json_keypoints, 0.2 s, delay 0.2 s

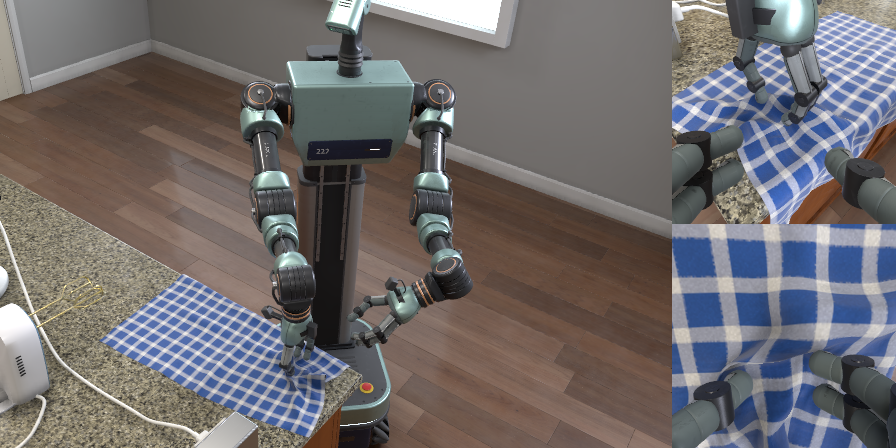R 667 -205 949, -6 4 -100, -82 57 7, 35, tips 0 -28 146, 12 23 147, -12 25 147. L 654 -72 1024, 2 -86 -50, -100 -2 0, 50, tips 0 34 145, 12 -33 147, -12 -33 147. Camera 1742 -362 2061, -81 17 -56, 17 98 6
{"right": {"points": [674.0, -209.5, 1068.9, 689.3, -220.4, 947.2, 643.9, -189.0, 951.3], "thumb": [0.0, -28.0, 145.9], "index": [11.5, 23.4, 146.7], "middle": [-11.5, 25.4, 146.9]}, "left": {"points": [651.2, 31.8, 1084.6, 619.1, -72.8, 1024.1, 688.9, -71.1, 1024.4], "thumb": [0.0, 34.0, 145.4], "index": [11.5, -33.0, 147.1], "middle": [-11.5, -32.8, 146.8]}}

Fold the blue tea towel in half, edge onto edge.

{"right": {"points": [679.9, -196.7, 1076.2, 701.9, -212.3, 954.1, 644.4, -172.6, 958.8], "thumb": [0.0, -34.3, 145.3], "index": [11.5, 32.9, 146.5], "middle": [-11.5, 32.7, 146.7]}, "left": {"points": [651.5, 31.7, 1084.1, 619.3, -72.9, 1023.8, 689.1, -71.2, 1023.9], "thumb": [0.0, 34.2, 145.4], "index": [11.5, -33.1, 147.0], "middle": [-11.5, -32.9, 146.7]}}
